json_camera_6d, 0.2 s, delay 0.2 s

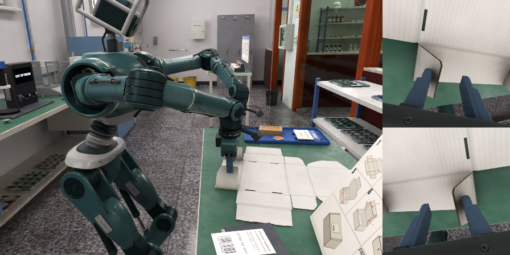R 130 120 958, 8 84 54, -21 55 -81, 46. L 169 72 1111, -6 100 3, -22 2 -98, 42. Base. Camera 478, -2 -96 -30
{"right": {"position": [0.130, 0.120, 0.958], "rotation": [0.974, 0.049, -0.219, -0.210, 0.547, -0.810], "gripper": 0.046}, "left": {"position": [0.169, 0.072, 1.111], "rotation": [0.973, 0.066, -0.220, -0.222, 0.016, -0.975], "gripper": 0.042}, "base": [0.000, 0.000, 0.000]}

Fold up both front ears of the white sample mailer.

{"right": {"position": [0.137, 0.147, 0.988], "rotation": [0.974, 0.047, -0.220, -0.194, 0.669, -0.717], "gripper": 0.030}, "left": {"position": [0.165, 0.112, 1.102], "rotation": [0.972, 0.062, -0.225, -0.215, -0.133, -0.967], "gripper": 0.030}, "base": [0.000, 0.000, 0.000]}
